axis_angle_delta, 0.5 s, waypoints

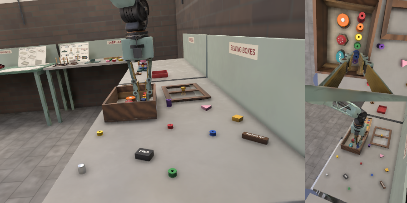R 756 -455 72, 0 0 -100, -1 -100 0, 23. Base. Camera -100 -518 328, 95 3 -31, 0 -100 -9

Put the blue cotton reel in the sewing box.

position: 0.0 0.0 -1.1; rotation: -0.26 0.09 0.96 0.5; gripper: 1.5
